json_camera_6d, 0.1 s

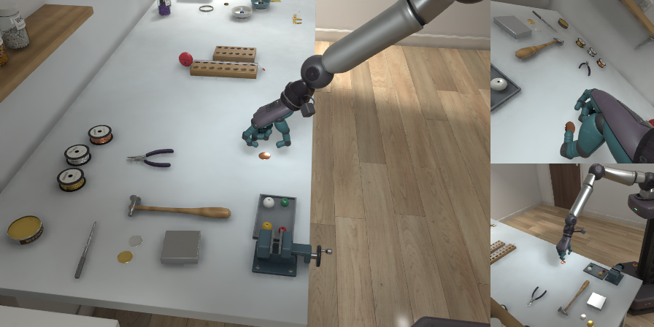R 57 -40 1143, 3 77 64, -100 0 4, 27, tips 16 18 107, 16 77 107, 6 43 74, -10 40 66, -21 39 59. Camera 748, 0 -77 -64
{"arm": {"position": [0.057, -0.040, 1.143], "rotation": [-0.026, 0.637, -0.770, -0.999, 0.004, 0.037], "gripper": 0.027, "thumb": [0.016, 0.018, 0.107], "index": [0.016, 0.077, 0.107], "middle": [0.006, 0.043, 0.074], "ring": [-0.010, 0.040, 0.066], "little": [-0.021, 0.039, 0.059]}}

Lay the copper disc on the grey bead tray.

{"arm": {"position": [0.052, -0.035, 1.181], "rotation": [0.105, 0.635, -0.766, -0.994, 0.062, -0.085], "gripper": 0.028, "thumb": [0.016, 0.018, 0.107], "index": [0.016, 0.077, 0.107], "middle": [0.006, 0.043, 0.074], "ring": [-0.010, 0.040, 0.066], "little": [-0.021, 0.039, 0.059]}}
